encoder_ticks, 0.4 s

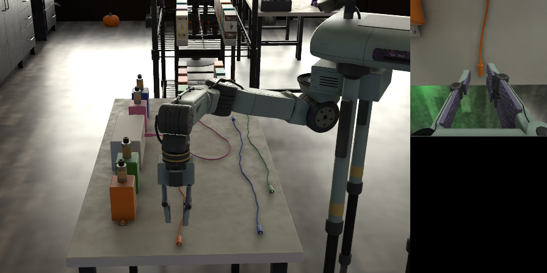R joints -47 106 -89 57 103 -99 -13, 378 630 73, 0 2 -100, -89 -46 -1, 30. Torso joints 581. Base. Camera -204 1655 793, 41 -82 -40, -90 -44 0
1518,3256,1038,2699,3219,926,1906,30,581,0,0,2048

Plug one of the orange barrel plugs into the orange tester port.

1541,3212,1034,2760,3191,967,1935,24,581,0,0,2048
